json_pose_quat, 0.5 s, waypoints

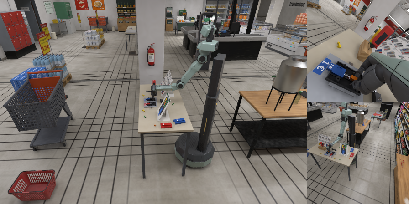R 657 98 898, 1 -4 -100, 41 -91 4, 2, tips 20 42 148, 22 71 150, 8 54 76, -13 52 67. Base. Camera -374 1963 2133, 41 -75 -52, -88 -48 0
{"arm": {"position": [0.657, 0.098, 0.898], "rotation": [0.020, 0.977, 0.211, 0.002], "gripper": 0.002, "thumb": [0.020, 0.042, 0.148], "index": [0.022, 0.071, 0.150], "middle": [0.008, 0.054, 0.076], "ring": [-0.013, 0.052, 0.067]}, "base": [0.000, 0.000, 0.000]}

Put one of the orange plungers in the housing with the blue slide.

{"arm": {"position": [0.657, 0.099, 0.900], "gripper": 0.007, "thumb": [0.020, 0.039, 0.148], "index": [0.022, 0.074, 0.150], "middle": [0.008, 0.053, 0.077], "ring": [-0.013, 0.051, 0.068]}}
